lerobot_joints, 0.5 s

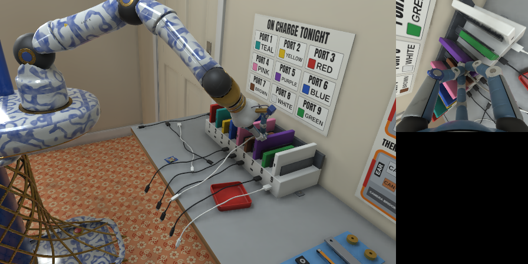R joints 25 61 -35 75 -87 -51 -101, 640 -401 941, 70 0 -71, -71 1 -70, 6, tips 0 -2 143, 14 7 146, -13 6 146. Torso joints 578. Base. Camera 78 -1019 1367, 42 77 -47, 89 -46 4
{"j1.pos": 24.6, "j2.pos": 60.6, "j3.pos": -35.3, "j4.pos": 74.8, "j5.pos": -86.8, "j6.pos": -51.1, "j7.pos": -101.4, "grip.pos": 4, "thumb_x.pos": 0.0, "thumb_y.pos": -2.0, "thumb_z.pos": 143.2, "index_x.pos": 14.2, "index_y.pos": 6.8, "index_z.pos": 145.6, "middle_x.pos": -13.4, "middle_y.pos": 6.5, "middle_z.pos": 145.8, "t1.pos": 577.7, "forward.pos": 0.0, "left.pos": 0.0, "turn_left.pos": 0.0}

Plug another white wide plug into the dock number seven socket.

{"j1.pos": 25.0, "j2.pos": 61.4, "j3.pos": -34.6, "j4.pos": 74.7, "j5.pos": -85.5, "j6.pos": -50.7, "j7.pos": -102.9, "grip.pos": 0, "thumb_x.pos": 0.0, "thumb_y.pos": -0.9, "thumb_z.pos": 142.6, "index_x.pos": 6.2, "index_y.pos": 4.9, "index_z.pos": 141.8, "middle_x.pos": -4.5, "middle_y.pos": 4.9, "middle_z.pos": 142.3, "t1.pos": 577.7, "forward.pos": 0.0, "left.pos": 0.0, "turn_left.pos": 0.0}
